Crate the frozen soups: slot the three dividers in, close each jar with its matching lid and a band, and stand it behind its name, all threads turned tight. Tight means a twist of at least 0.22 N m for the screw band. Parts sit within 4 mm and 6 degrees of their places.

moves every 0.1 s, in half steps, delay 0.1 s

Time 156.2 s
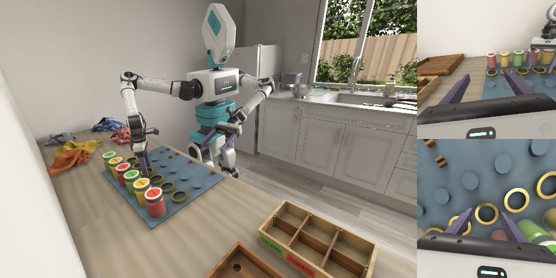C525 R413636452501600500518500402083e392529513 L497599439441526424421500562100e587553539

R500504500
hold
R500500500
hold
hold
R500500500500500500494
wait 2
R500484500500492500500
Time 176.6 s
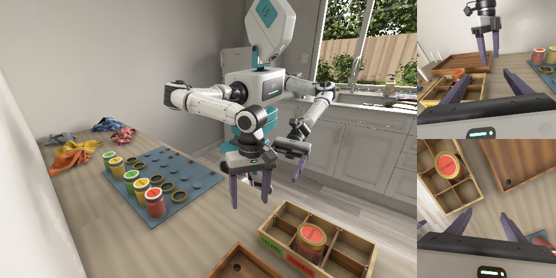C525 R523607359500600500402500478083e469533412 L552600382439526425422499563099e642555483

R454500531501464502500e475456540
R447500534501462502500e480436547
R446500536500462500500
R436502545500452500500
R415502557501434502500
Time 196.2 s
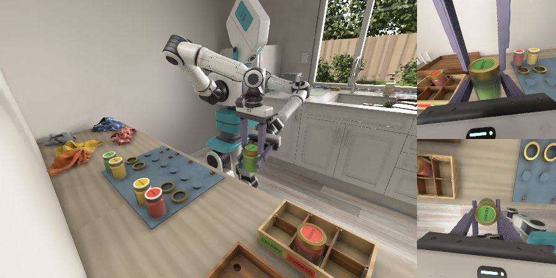C525 R537589410499600500437499578067e473497439 L532600404438526426423499564068e622556505

R500498500499500498500 L500500500
hold
R499498498
R490498487500498500500
R476496473500494500500
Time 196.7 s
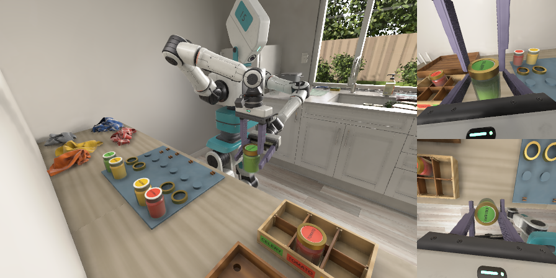C525 R536590409500600500437500578067e472498438 L532600404438526426423499564099e622556504

R457496450500490500500
R445498431498488501500
R462502414498484501500
R491508407498482501500
R540514416498482501500
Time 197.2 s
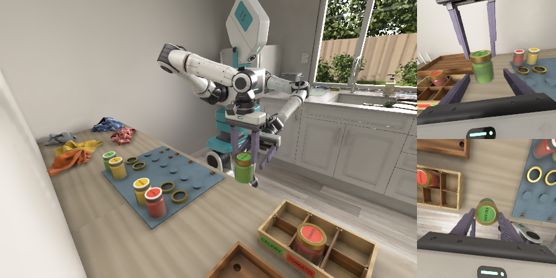C525 R528591387500600501426500568067e470505433 L532600404439526426423499564099e622556504

R583518427498482501500
R603520434498482501500
R604522437497484499500
R596520443497486499500
R585516449499486498500
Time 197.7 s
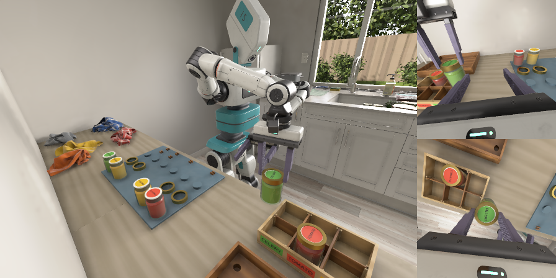C525 R551597370499600500418499557067e500511422 L532600404439526426423499563099e622555504

R565512464499490498500
R543508479497494499500
R520502492
R506496500499498498500
R503496501
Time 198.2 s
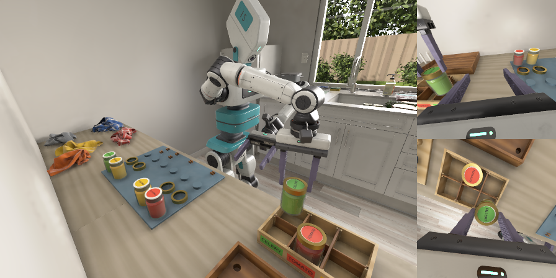C525 R561599365500600500415500552067e512517420 L532600404438526426423499564099e622556504

hold
hold
hold
R500508496
R501524491
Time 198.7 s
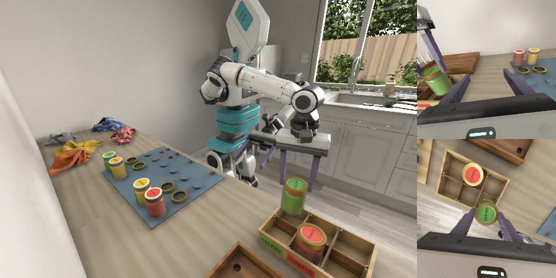C525 R561600364500600500414500552067e512517420 L532600404438526426423499564099e622556505

R502544493
R501556497500502500500
R500552500
R498540501e498524490
R498526501
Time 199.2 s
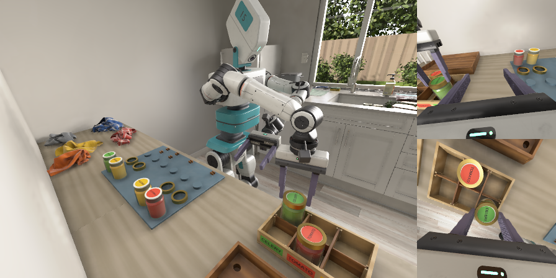C525 R561613363500600500415500553067e514524417 L532600404439526426423499564099e622556504

R501518502500500500511
R501510502
hold
hold
hold
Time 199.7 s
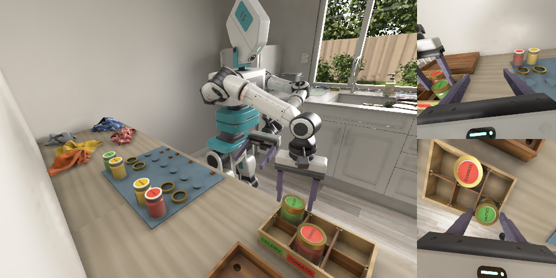C525 R561616363500600500415500553078e514525417 L532600404438526426423499564099e622556505

hold
hold
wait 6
R498484501
R493466505500496500500
R471458514500482500500
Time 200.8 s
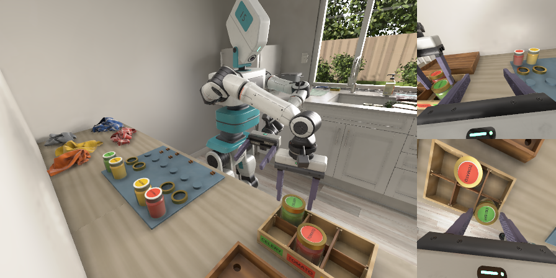C525 R561613364500600500414500551078e512523417 L532600404438526426423499564099e622556504

R444462526500468500505
R417482539500454500500
R397502549501444502500
R389514552501438502500
R390518554501438502500e370518525
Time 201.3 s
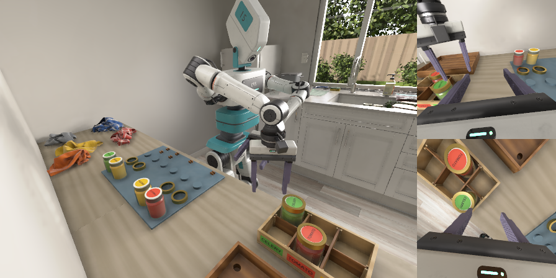C525 R537609375500600499400500508083e484515422 L532600404438526426423499564099e622556505

R390520554503438501500
R395520550503440501500
R422516537501456502500
R449512524501472502500e442556521
R458508519501480504500e452560519
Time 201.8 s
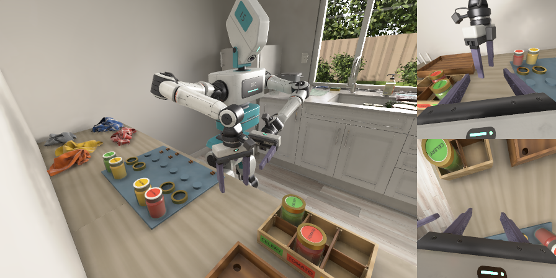C525 R513614387501600499408501460083e455530430 L532600404438526426423499564099e622556505

R464508517501480504500e464540518
R465508516501480502500e480486521
R461506520501478502500e489446526
R444508528501470502500e490420540
R426514536501462502500e492412550
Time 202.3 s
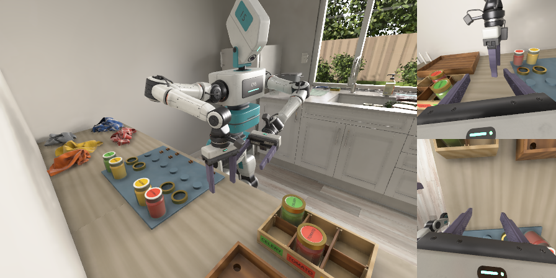C525 R503616392500600500419500441083e448524438 L532600404438526426423499564099e622556505

R412516539500454500500e486428557
R402520545500446500500
R394522552501440502500
R390522554503438501500
R390522554503438501500
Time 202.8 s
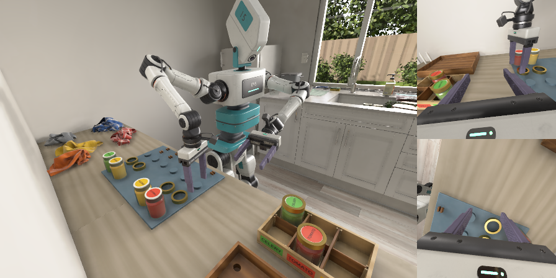C525 R476621404501600499459500409083e442510456 L532600404438526426423499564099e622556505

R390522554501436502500
R394522552501438504500
R409520547501448504500
R426516536501458502500
R449510524501470502500
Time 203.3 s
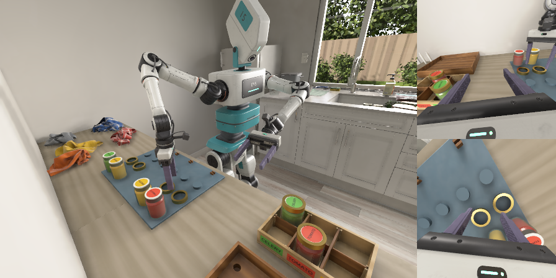C525 R450627417501600499510499401083e436509472 L532600404438526426423499564099e622556505

R469504514501482502500
R485502506
hold
hold
hold
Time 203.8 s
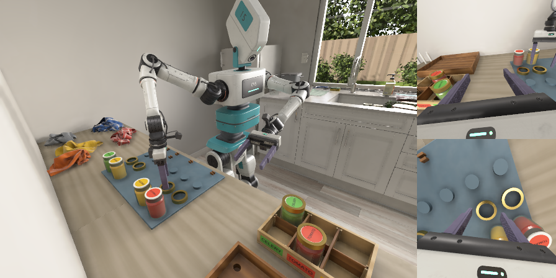C525 R445627419500600500518500402083e435509474 L532600404438526426423499564099e622556505

R501510502500498500500
R501522502
R500530500
R499534498
R500528500
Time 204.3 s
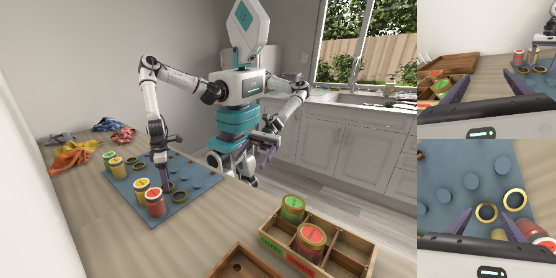C525 R445634419500600500519500402083e435512470 L532600404438526426423499564099e622556505

R500520500500500500480
R500512500
hold
R500500500
hold
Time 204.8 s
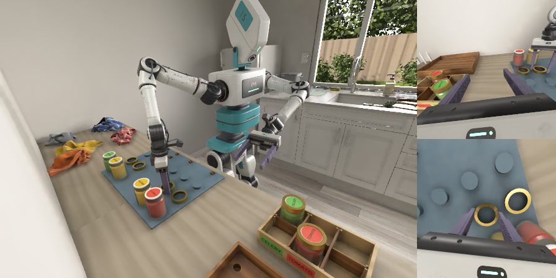C525 R445637419500600500519500402067e435513468 L532600404438526426423499564099e622556504

R500500500
R500500500500500500494
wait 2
R500484500500492500500
R500464500500482500500
R500438500500468500500
R497414497500456500500e497484557
R494392496502446499500e497486563
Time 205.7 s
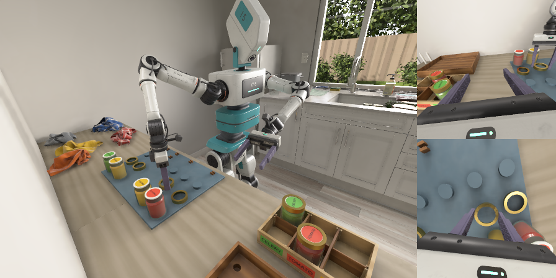C525 R445626419500600500537500407067e434509477 L532600404438526426423499564099e622556505

R487388488502438499500e498492550
R457428457501434502500e490518506
R427474428500436500500
R422500423502440499500
R436508437501448502500
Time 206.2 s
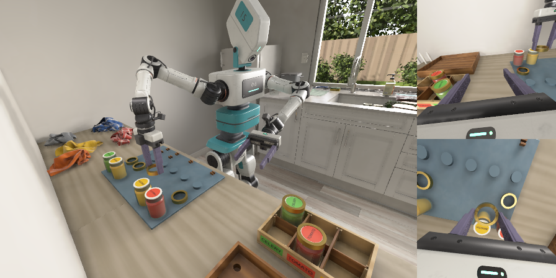C525 R432607406501600501586499448067e431516477 L532600404439526426423499564099e622556505

R462514463499460503500
R483518485499470503500
R494514496499484503500
hold
R500502500
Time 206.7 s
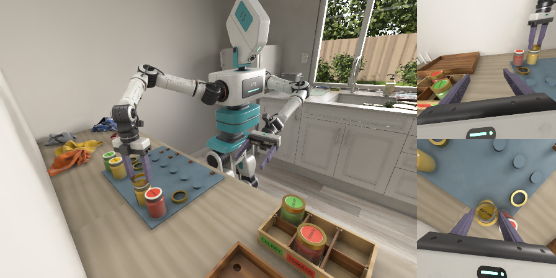C525 R427610401500600500595500470067e430520472 L532600404438526426423499564099e622556504

hold
hold
R500508500
R500516500
R500520500
R500518500
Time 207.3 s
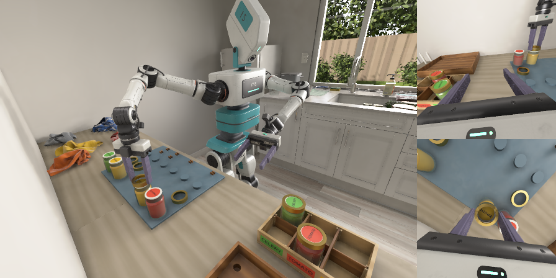C525 R427613401500600500595500469067e430521471 L532600404438526426423499564099e622556505

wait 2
R501504502500500500500
hold
R500504500500504500500
R500504500500524500500
R500506500500548500500
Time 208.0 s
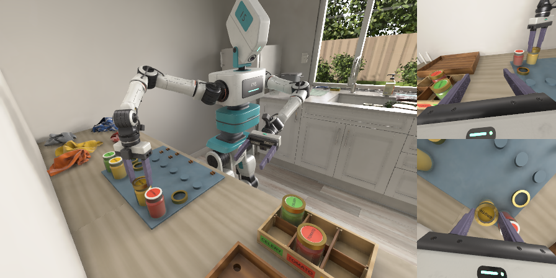C525 R427614401500600500594500466067e430521471 L532600404438526426423499564099e622556505

R500506500500574500500
R500506500500594500500
R500506500500604500500
R500506500500606500500
R500506500499606498500
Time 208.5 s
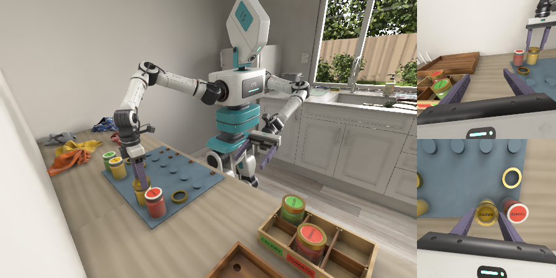C525 R427614401500600500541500409067e433515469 L532600404438526426423499564099e622556505

R500506500499606498500
R500506500500606500500
R500506500500604500500e515482488
R500506500500604500500
R500506500500606500500
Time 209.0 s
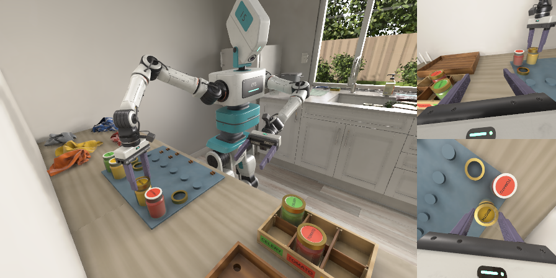C525 R427615401500600500445500416067e438510465 L532600404438526426423499564099e622556504

R501506502500606500500
R501506502500606500500
R501506502500606500500
R501506502500606500500
R501506502500606500500
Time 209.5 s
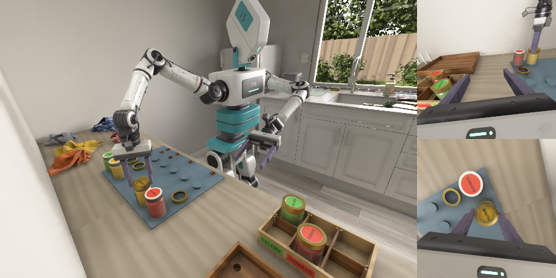C525 R427615401500600500400500502067e445504459 L532600404439526426423499564099e622556504

R501506502500606500500
R501506502500606500500
R503506501501606497500
R503506501501604497500
R503506501500604500500
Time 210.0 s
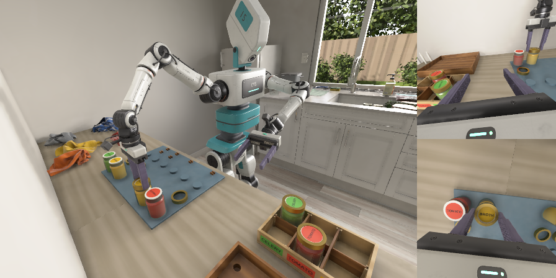C525 R426615401500600500448500585067e453500452 L532600404439526426423499564099e622556504

R503506501500606500500
R502506499499606498500
R502506499499606498500
R502506499500606500500
R503506501500606500500
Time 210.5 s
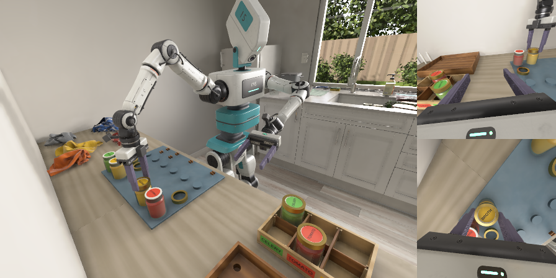C525 R426615401500600500544500590067e463498444 L532600404439526426423499564099e622556504

R502506499500602500500
R502506499500588500500
R502506499500568500500
R502504499500540500500
hold
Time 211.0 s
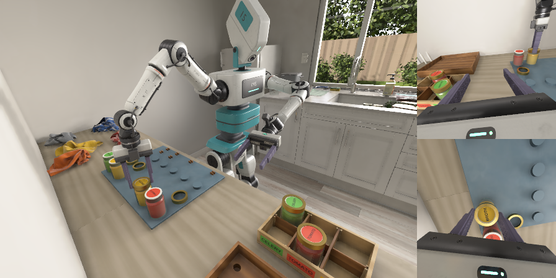C525 R426615401500600500595500532067e470499438 L532600404439526426423499564099e622556504

hold
R502492499500490500500
R502476499500476500500
R502446499500458500500
R504422500500440500500
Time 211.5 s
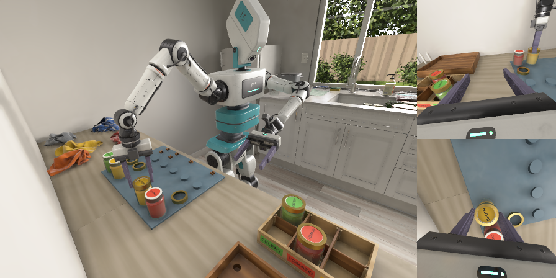C525 R427612401500600500591500542067e470496441 L532600403438526426423499564099e622556504

R510400498500422500500
R516394498500410500500
R533420498500414500500e488464563
R550454495499424498500e456482573
R564472492499426498500e441498573
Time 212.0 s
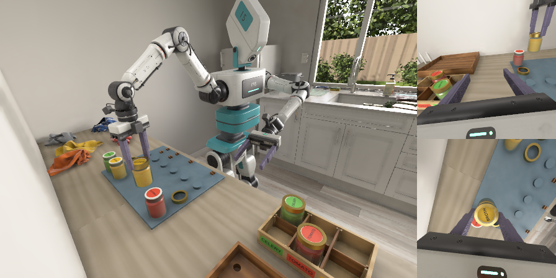C525 R433589400500600501537499593067e467486458 L532600404438526426423499564099e622556505

R586482490497416499500e445508558
R611494488499406498500e441522541
R622500487499400498500e424548521
R621500485499400496500e418572498
R618498484499400496500e444566473
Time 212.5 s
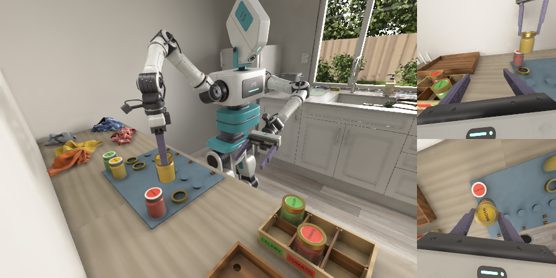C525 R461587397499600501452499588067e449496466 L532600404438526426423499564099e622556505

R619498485499400498500e479546452
R622500487499400498500
R622502487499398498500
R622502487499398498500
R622502487499400498500
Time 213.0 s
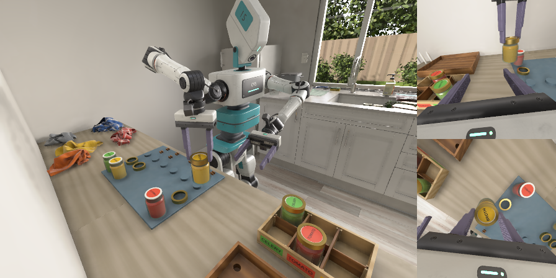C525 R494587393499600500400499508067e449507449 L532600404439526426423499564099e622556504

R620500489499400496500e548524430
R614500496500400496500
R596498516501400497500
R577498536499400498500
R562496553499400496500
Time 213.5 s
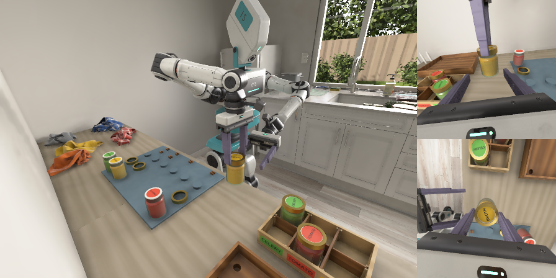C525 R523588394499600500437500422067e462510435 L532600403439526426423499564099e622555504

R553496559499402498500
R547498554500412500500
R539498545502428499500
R526498533502448499500
R514498520500468500500 L500500500500500500460
